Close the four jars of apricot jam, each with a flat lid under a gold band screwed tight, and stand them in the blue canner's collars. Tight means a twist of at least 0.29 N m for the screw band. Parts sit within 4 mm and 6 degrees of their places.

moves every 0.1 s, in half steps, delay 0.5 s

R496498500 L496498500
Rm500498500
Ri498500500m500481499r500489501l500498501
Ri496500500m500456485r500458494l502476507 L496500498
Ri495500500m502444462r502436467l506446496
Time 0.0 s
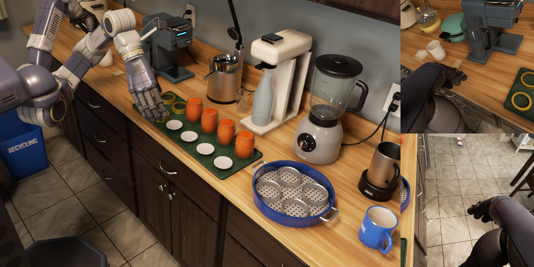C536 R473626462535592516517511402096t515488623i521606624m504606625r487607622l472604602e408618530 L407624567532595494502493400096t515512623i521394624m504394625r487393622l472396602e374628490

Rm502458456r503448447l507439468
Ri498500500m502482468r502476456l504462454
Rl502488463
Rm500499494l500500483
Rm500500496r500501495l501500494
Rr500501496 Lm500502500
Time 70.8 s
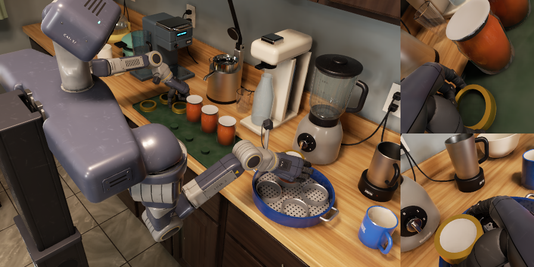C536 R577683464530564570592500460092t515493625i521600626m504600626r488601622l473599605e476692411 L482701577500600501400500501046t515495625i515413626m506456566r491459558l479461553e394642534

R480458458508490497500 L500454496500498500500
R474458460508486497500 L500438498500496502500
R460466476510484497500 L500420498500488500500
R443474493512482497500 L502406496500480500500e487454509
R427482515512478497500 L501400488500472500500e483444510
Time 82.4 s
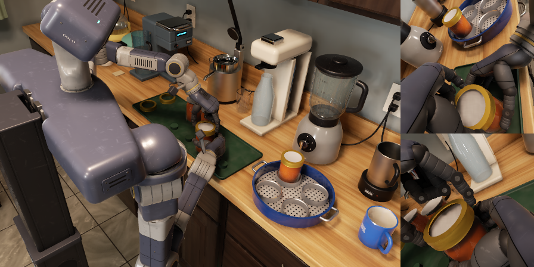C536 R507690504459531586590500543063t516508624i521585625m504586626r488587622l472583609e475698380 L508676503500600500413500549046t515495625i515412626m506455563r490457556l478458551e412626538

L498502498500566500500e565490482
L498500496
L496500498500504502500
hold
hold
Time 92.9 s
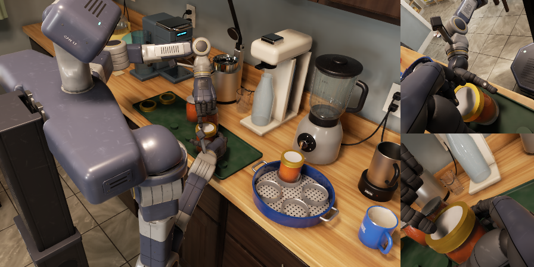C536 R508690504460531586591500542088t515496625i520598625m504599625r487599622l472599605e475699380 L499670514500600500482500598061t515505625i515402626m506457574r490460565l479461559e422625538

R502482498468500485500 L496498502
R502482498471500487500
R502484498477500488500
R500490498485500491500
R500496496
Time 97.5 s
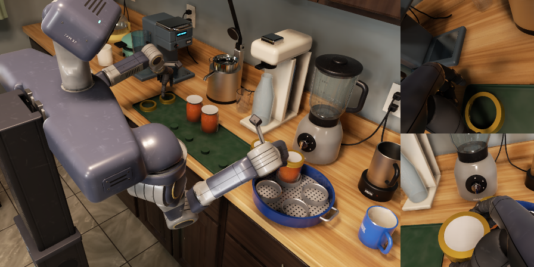C536 R555669456471570565591501541064t515506624i521583625m503586625r487583622l473582609e493686419 L467694596500600500477500403061t515505625i515402626m506457574r490460566l479461559e395659527

R597500505m501488498
R573512509
R539526506t503535494
R514532503t503535495r500494499
R502530502
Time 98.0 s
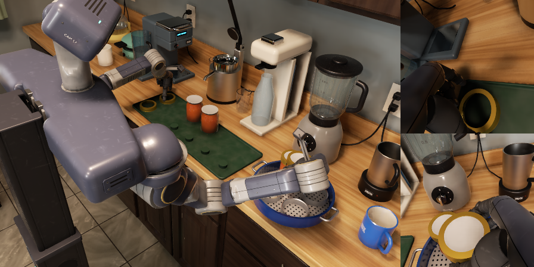C536 R581669445470570565591501541064t514506624i521583625m504586625r487583622l473582609e515676420 L467696596500600500481500402061t515505625i515402626m506457574r490460566l479461559e396659527

R498520500t502533495i499482498
hold
hold
hold
hold
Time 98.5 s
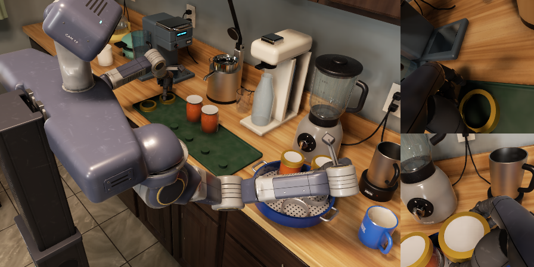C536 R595675446471570565592500540063t515506624i521583625m504586625r487583622l473582609e519674418 L467696596500600500481500402061t515505625i515402626m506457574r490460566l479461559e396659527

hold
hold
R496494496 L498496496
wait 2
R498506498 L496512500502500500500
R498516500 L494524501
R498520498 L496524498
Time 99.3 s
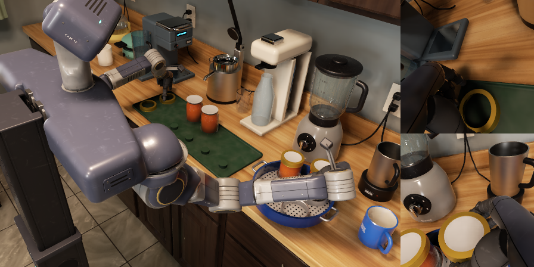C536 R595677447472570565592500540064t515506624i521583625m504586625r487583621l473582609e519675418 L467696596500600500481500402061t515505625i515402626m506457574r490460566l479461559e396659527

R498518498 L498520498
R498518496
R498516496
R500512496 L498498496
R500508498
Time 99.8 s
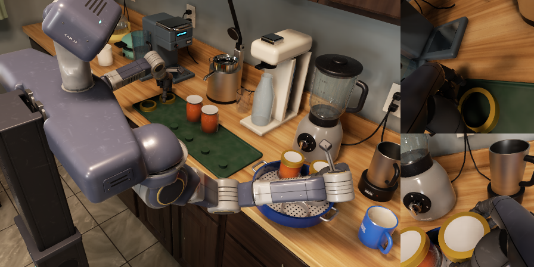C536 R595680447472570565592500540064t515506624i521583625m504586625r487583621l473582609e517676418 L466699596500600500481500402061t515505625i515402626m506457574r490460566l479461559e395661526

hold
hold
R498500498t501524498i500487499m500492499r501496500 Lt500497500i500504500
Rt500508500i500496500m500497500r500499500 Lt500489500i500511500
Rt500499500i500501500m500501500r500501500l500501500 Li500511500
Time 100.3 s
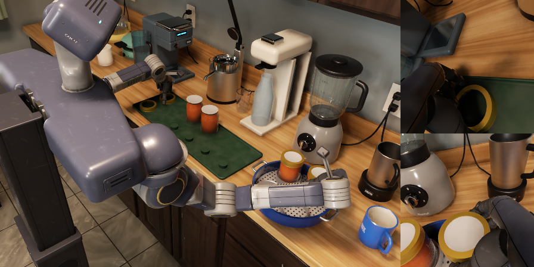C536 R595685447472570565592500540064t515506624i521583625m504586625r487583621l473582609e516678417 L466701596500600500481500402061t515505625i515402626m506457574r490460566l479461559e395662526

Rt500498500i500502500m500502500r500502500l500503500 Lt500491500i500503500
Rt500497500i500503500m500503500r500503500 Lt500498500i500503500m500500499
Rt500497500i500504500m500504500r500504500l500504500 L500498498t500491500i500511500m500500497r500499498l500500498
Rt500490500i500513500m500511500r500513500l500512497 Lt500484500i501520500r500500497
Ri500514500m500511500r501513500l500513496 Li501518500m500500497l501500497
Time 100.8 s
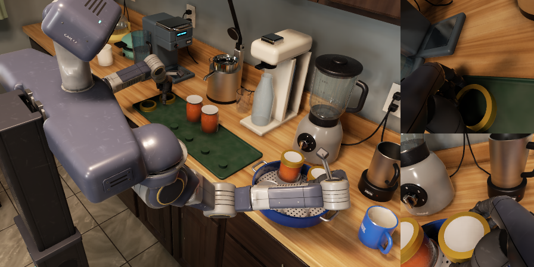C536 R595685447472570565592500540066t515504624i521584626m503587626r487584622l473582609e516678417 L466701596500600500481500402048t515497625i515411626m506457574r490460566l479461559e395662526

Rr501511500 Lt501480499i502519499m500500497r500500497
Rl500505498 Lm500500497r500500497l501500498
R500496496m501501500 Lm500500497l500500498
R501486490l500502499 Lm500500497r500500497l500500498
R504474482 L500496498
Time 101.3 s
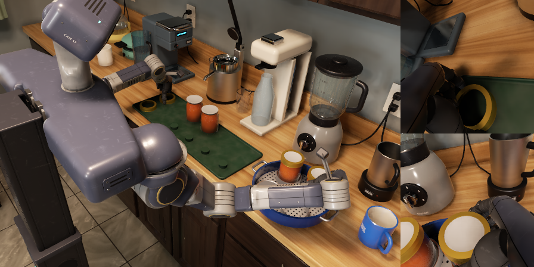C536 R595685447472570565592500540088t515494624i521597626m503597626r487596622l473594607e516678417 L466701596500600500481500402046t515496625i515413626m506457571r490460563l479461557e396662526

R509458471502500502500t500501500 L500486498m500500497r500499497l500499498
R511446465504500502500e534470503 L498470498e501482512
R505446471504502502500 L500452498e502474516
R493452489504500502500l499502499 L500436498500496500500m500499498r499499499l500499498e506470518
R472462519506498503500 L500418498500490502500e512460523
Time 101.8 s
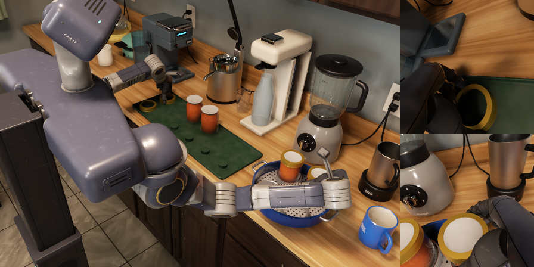C536 R595683445472570565592500540093t515493624i521601626m504600626r488601622l473599605e517677417 L466701596500600500481500402046t515495625i516413626m506456567r490460559l479461554e396662526

R450470549508498503500 L500406496500486500500e517452527
R438478568510498503500 L503402488500480500500m500499499r500499499l500499499
R433484579511498505500 L504406476500472500500
R431492581509498505500 L513438443500468500500
R433496581508496503500 L522472412498466500500e533492507
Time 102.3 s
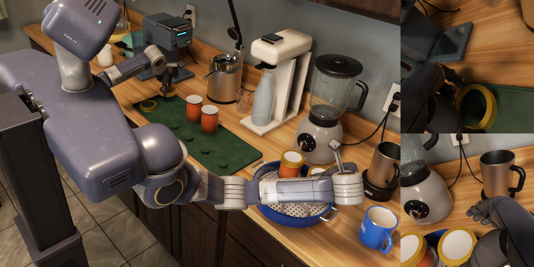C536 R594669442470567568592500540092t515494624i521601626m504600626r488601622l473598605e522671419 L466687596500600501484501401046t515495625i516413626m506456563r490459557l478459551e396655530

R433500581511496505500 L524492397498464500500e541500504
R431504581511498505500 L524498393500464502500
R429510581508498503500 L528500393500466502500e543474510
R429514579510498503500 L528500395498466500500e525394528
R429518577511500505500 L522500397498466500500e531356525
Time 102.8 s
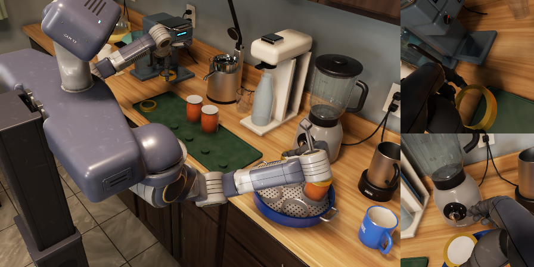C536 R576666464467560573591500541092t515494624i521601626m504600626r488601622l472599605e505677426 L469668584500600500511500401047t515495625i516413626m506455562r490458556l478458551e402647534

R429522575511500505500e461506492 L517500400498466502500e545368510
R429526573511500505500e436518480 L518500412496470500500e554398497
R428532571513504505500e437520472 L515500426496476500500e549430491
R428534571513504505500 L511500445498486500500e541456490
R426538571511502505500 L508500461498484500500e533468491
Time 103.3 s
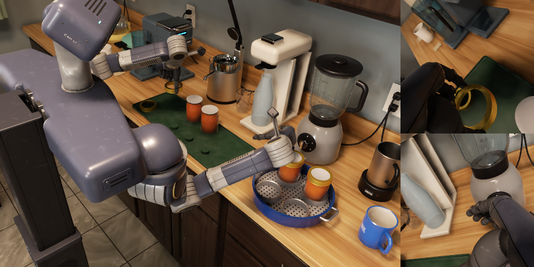C536 R556669487463551578590500543092t515494624i521601626m504600626r488601622l472599605e486683426 L476668557500600501542501409047t515495625i516413626m506455562r490458556l478458551e411629538

R426538569511502505500 L504500480498450500500e545454484
R430540565511502505500 L501500492498418500500e554446477
R439540558511502505500 L502498498500440500500e537464482
R446534549508504503500 L502496498500480500500
R455526536506504501500
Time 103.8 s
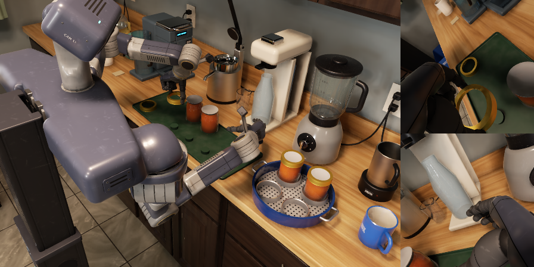C536 R536677508462541583591500542092t515494624i521601626m504600626r488601622l472599605e470688418 L480668539500600501561501420047t515495625i516413626m506455562r490458556l478458551e423611537

R466518525506502501500
R483508512
L500500498500500500500
hold
Lt502481499i500519499r500499500
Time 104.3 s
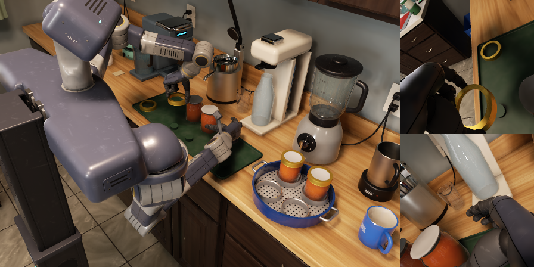C536 R520687524463533587592500539092t515494624i521601626m504600626r488601622l472599605e463690413 L481668538499600500587500450047t515495625i516413626m506455562r490458556l478458551e430603533

L500498496
hold
hold
L499500494
hold
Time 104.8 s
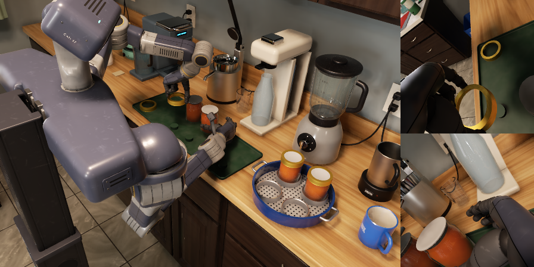C536 R518688526463531587592500539092t515494624i521601626m504600626r488601622l472599605e462690413 L480668539499600500587500450047t516495625i515413626m506455562r490458556l478458551e430603533

L500498496
Lt500480499
hold
R498500502
R493504513
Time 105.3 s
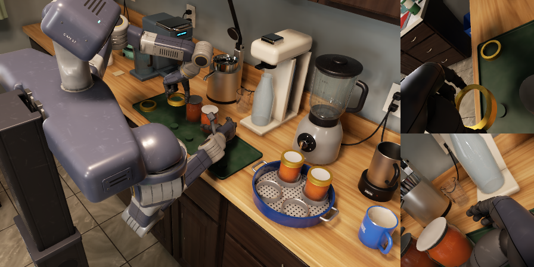C536 R518688526463531587592500539092t515494624i521601626m504600626r488601622l472599605e462690413 L480668538499600500587500450047t517495625i514413626m506455562r490457556l478458551e430603533

R488508525 Lt499481499
R483510536
R484512540
R483512536
R487510527
R490506519
R495502511
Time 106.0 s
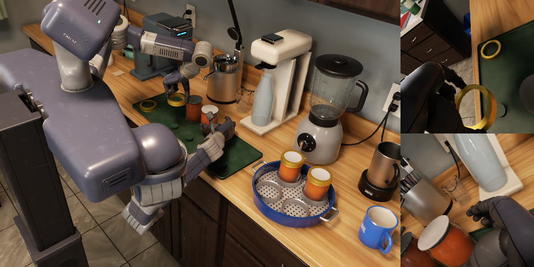C536 R516690530463531587592500539092t515494624i521601626m504600626r488601622l472599605e462688416 L480668538499600500587500450047t516495625i514413626m506455562r490457556l478458551e430603533

hold
R500500498
hold
hold
hold
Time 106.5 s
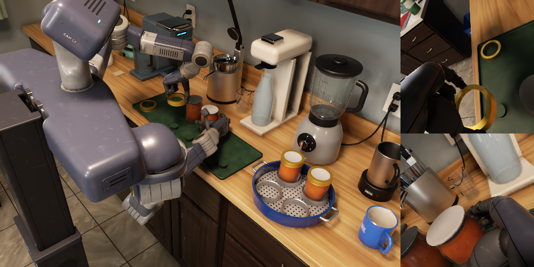C536 R513693539463531587592500539092t515494624i521601626m504600626r488601622l472599605e462685421 L480668538499600500587500450047t515495625i514413626m506455562r490457556l478458551e430603533

Rt500504500i500496500m500497500r500496500l500496502
Rt500512500i500488500m500489500r500489500l500489504
Rt500512500r500489500l500489503 Lt499481499i502519499
Rt500511500i500490500m500489500r500489500l500490502
Rt500502500i500501500m500498500r500495500l500498500
Rt501511500i500496500m500499499r500499500l500501500
Rt501527498i499488500m500495499r500497500
Rt503541492i499479498m500490498r500495500
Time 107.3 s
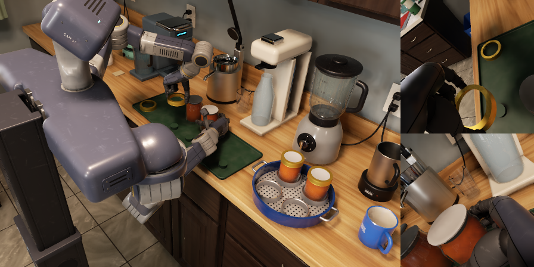C536 R513693539463531587592500539077t515501625i521592626m504594626r488593622l472591608e462685421 L480668538499600500587500450047t515495625i514413626m506455562r490457556l478458551e430603533

Rm500490499r500494500
Rt503540490i500477497m500486498l500497500
Rt502539491r501493500
hold
R500496496t502538492i499478498 Lt502480499
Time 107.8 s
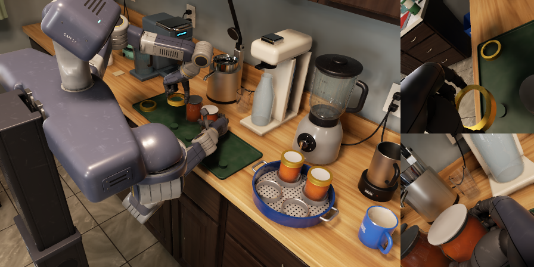C536 R512693539463531587592500539064t515509625i521587626m504589625r487589622l472587609e462685421 L480668538500600500587500450047t514495625i515413626m506455562r490457556l478458551e430603533

R500490496t501536492i499480498m500488499r500494500l500497500
R499482494t501534493i499481498m500489499 L502498496
R497472488t501532494i500482499l500499500 L507498489e512494495
R494466478502498500500t502531495i500483499l501501500 L512498479e519486490
R492474459502496500500t502530495m501490499r501495500 L519498468e529482485
R493488442i500484499 L526496459e538476478
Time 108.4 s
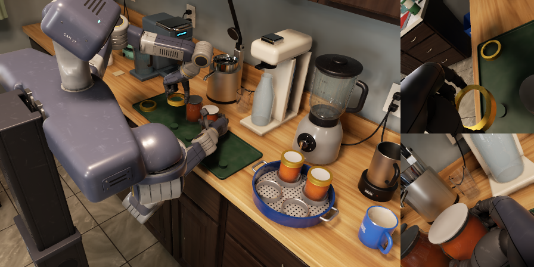C536 R513693539463532587592500539063t516509625i521587625m504588625r488589622l472585609e461685421 L480668538499600500587500450047t514495625i515413626m506455562r490457556l478458551e430603533

R489494431502498502500t502529495l500498501 L537496448e550474471
R487496423502496500500 L547498439e559476464
R487498421500496500500t502530495i500483499m500490499 L552498431e566478456
R487498425t502531495l500499500 L555498426e568488453
R490496433 L554498429e562502458
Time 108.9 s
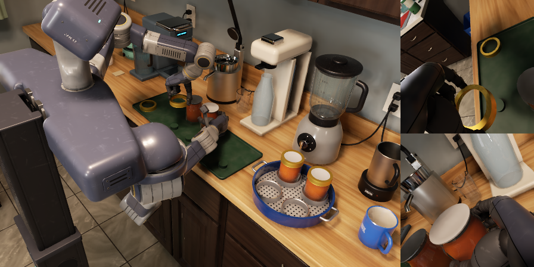C536 R512688533462531587591500540063t515509624i521587625m504588625r487589622l473585609e459688415 L484668534499600500587500450047t515495625i515413626m506455562r490457556l478458551e436599530

R490496441502496500500 L546498435e555510463
R492500455e548514431 L539498446500500498500e545504464
R493506467e549508441 L532500457e537496464
R494510480 L523500468e527498471
R495510490 L514498477
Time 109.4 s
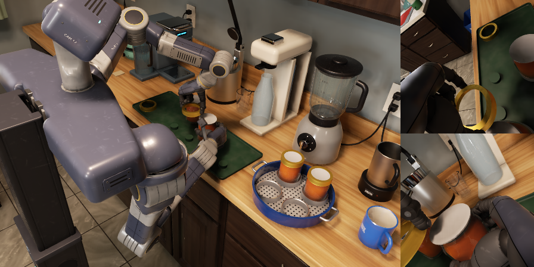C536 R509687513460531586591500542063t515509624i521587625m504588625r487589622l473584609e463696393 L498668516499600500587501450047t515495625i515413626m506455562r490457556l478458551e453594519

R496506496 L505498487
hold
hold
hold
Rt502532494
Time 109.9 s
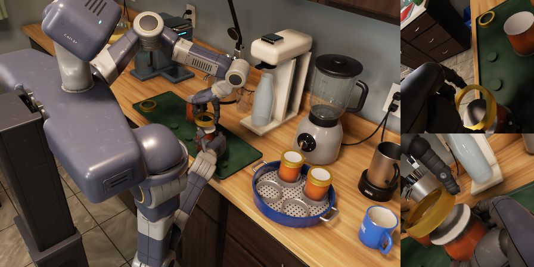C536 R507689504459530586590500543063t515509624i521587625m504588625r487589622l473584609e473698380 L508668504500600500587500450047t515495625i515413626m506455562r490457556l478458551e462595510

hold
R498500498 L498498500
L498498502
hold
hold
hold
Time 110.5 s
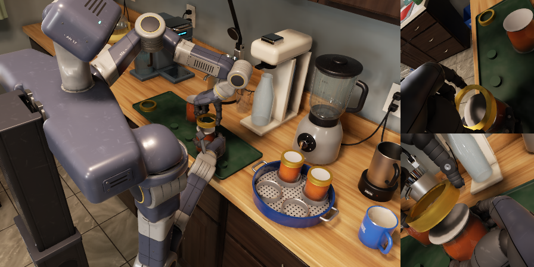C536 R507690504459530586590500544063t515509624i521587625m504588625r488589622l473584609e474698380 L508668503500600500587500450047t515495625i515413626m506455562r490457556l478458551e463595510

Rt500531495 L496512496t502480499
L495524492
L495528494
L496526496
L496520496
L498514498
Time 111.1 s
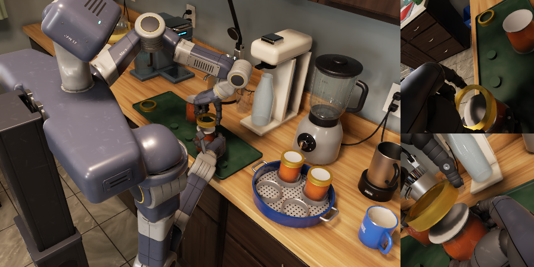C536 R507690504459530586590500544063t516509624i521587625m504588625r488589622l473584609e473698380 L508668504500600500587500450047t515495625i515413626m506455562r490457556l478458551e463595511

hold
L500502498500508500500
L500502498500546500500e494480497
L500502498500588500500
L498502498500606500500
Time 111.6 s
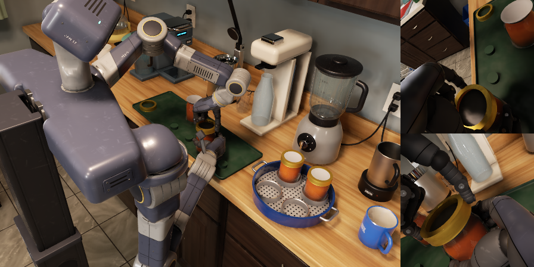C536 R507690504459530586590500544063t515509624i521587625m504588625r488589622l473584609e473698380 L508675503500600500587500450047t516495625i515413626m506455562r490457556l478458551e464599511

L498502498498610500500e453482535
L498504498498610500500e439510558
L498504498498610498500e426534571
L498502498498612498500e410540573
L498502498500612498500t499481499
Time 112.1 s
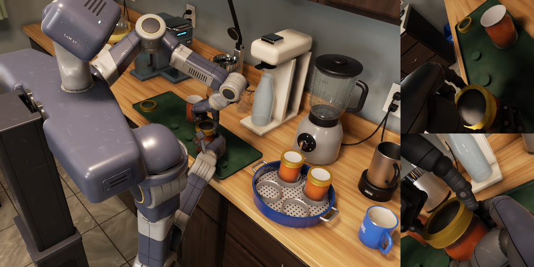C536 R507690504459531586590500543063t515509624i521587625m504588625r488589622l473585609e473698380 L508675503499600501557501418046t516495625i514412626m506455562r490457556l478458551e460593513

L498504496500610500500e391534555
L497502494498608500500
L498502496498598500500e399556536
L498502496498586500500
Rt501533494i499482499 L496502496498580500500
